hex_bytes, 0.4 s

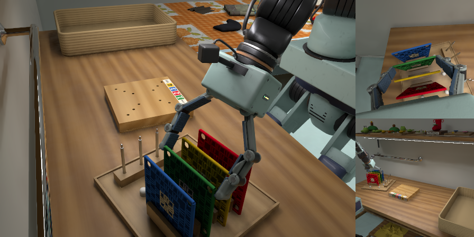R 34 337 347, -45 81 -36, -63 0 78, 123. Camera 459, 2 57 82, 100 -3 0

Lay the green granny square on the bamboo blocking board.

94E87C6188058118912E9
